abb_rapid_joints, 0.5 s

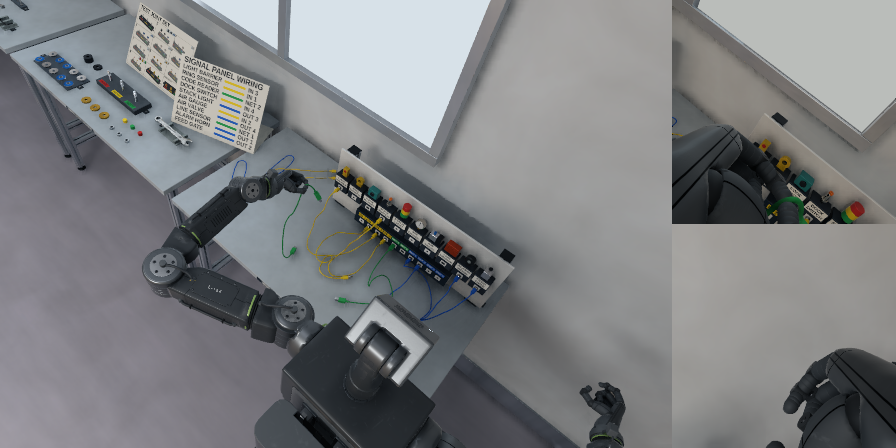R joints -11 55 33 113 84 -43 62, 506 -401 388, 56 79 -26, 82 -58 0, 14, tips 14 21 90, 15 58 92, 5 36 63, -8 34 55, -18 33 50. L joints 84 120 -79 113 128 -32 49, 409 483 434, 58 -74 -35, -73 -66 17, 0, tips 15 -31 90, 16 -43 92, 5 -38 52, -8 -36 47, -18 -35 43. Torso joints 799. Base. Camera -248 -58 1390, 51 33 -79, 67 -73 13
T_ROB_R: MoveAbsJ [-11.0,55.4,33.0,113.0,83.8,-42.7,61.8], vmax, fine, tool0;
T_ROB_R: g_MoveTo 13.8;
T_ROB_R: Set_thumb [14.0,20.8,90.2];
T_ROB_R: Set_index [14.6,58.0,91.9];
T_ROB_R: Set_middle [5.0,36.4,62.8];
T_ROB_R: Set_ring [-8.5,33.8,55.5];
T_ROB_R: Set_little [-18.3,32.8,50.2];
T_ROB_L: MoveAbsJ [84.0,119.5,-79.0,112.9,128.5,-32.0,49.2], vmax, fine, tool0;
T_ROB_L: g_MoveTo 0.0;
T_ROB_L: Set_thumb [14.6,-31.4,90.0];
T_ROB_L: Set_index [16.0,-42.9,91.7];
T_ROB_L: Set_middle [5.3,-38.2,52.2];
T_ROB_L: Set_ring [-8.1,-36.2,46.8];
T_ROB_L: Set_little [-18.3,-34.6,42.6];
Set_torso [798.8];
Set_base [0.0,0.0,0.0];

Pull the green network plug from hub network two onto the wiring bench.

T_ROB_R: Set_thumb [14.3,20.1,90.3];
T_ROB_R: Set_middle [5.0,36.4,62.7];
T_ROB_R: Set_ring [-8.5,33.8,55.3];
T_ROB_R: Set_little [-18.1,32.8,50.3];
T_ROB_L: MoveAbsJ [79.8,118.9,-78.5,116.9,127.0,-37.3,50.5], vmax, fine, tool0;
T_ROB_L: g_MoveTo 0.4;
T_ROB_L: Set_thumb [15.2,-37.9,87.1];
T_ROB_L: Set_index [17.8,-35.3,87.3];
T_ROB_L: Set_middle [5.3,-38.2,52.1];
T_ROB_L: Set_ring [-8.2,-36.3,46.6];
T_ROB_L: Set_little [-18.0,-34.6,42.6];
